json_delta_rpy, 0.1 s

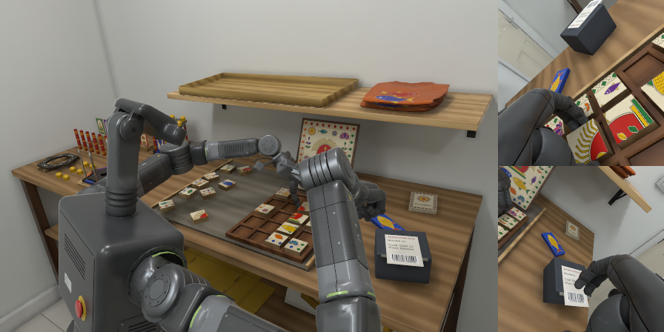R 449 -323 1010, 17 3 -99, 97 17 17, 54, tips 15 12 124, 24 81 126, 6 82 125, -10 40 66, -22 39 59. L 643 1 843, 7 -13 -99, -26 95 -15, 44, tips 15 -16 124, 24 -75 125, 7 -75 125, -10 -43 56, -22 -42 51. Base. Camera -107 -731 1450, 54 74 -40, 78 -62 -9

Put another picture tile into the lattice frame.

{"left": {"thumb": {"thumb_x": -0.4, "thumb_y": 3.0, "thumb_z": 0.0}, "index": {"index_x": -0.1, "index_y": -1.7, "index_z": 0.2}, "middle": {"middle_x": 0.0, "middle_y": -2.0, "middle_z": 0.0}}}
